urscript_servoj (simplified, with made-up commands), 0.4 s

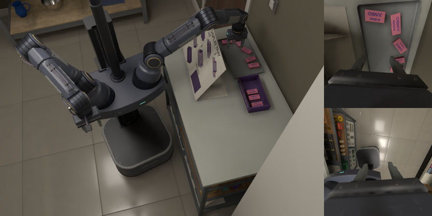R joints -9 -5 2 117 -20 73 18, 317 -226 283, 0 0 -100, 0 -100 0, 60. L joints 66 35 -39 74 32 61 51, 79 717 94, 6 -1 -100, 35 94 1, 71. Torso joints 580. Base. Camera 1081 -146 1545, -48 17 -86, 43 90 -6
right: servoj([-0.1622, -0.0817, 0.0383, 2.0347, -0.3537, 1.2811, 0.3179])
right: rq_move(117)
left: servoj([1.1485, 0.6159, -0.6881, 1.2917, 0.5512, 1.0591, 0.8904])
left: rq_move(91)
set_torso([0.580])
set_base([0.000, 0.000, 0.0000])

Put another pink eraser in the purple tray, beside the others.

left: servoj([1.3603, 0.6782, -0.6720, 1.1882, 0.5787, 1.0887, 0.7144])
set_base([0.000, 0.000, -0.0005])
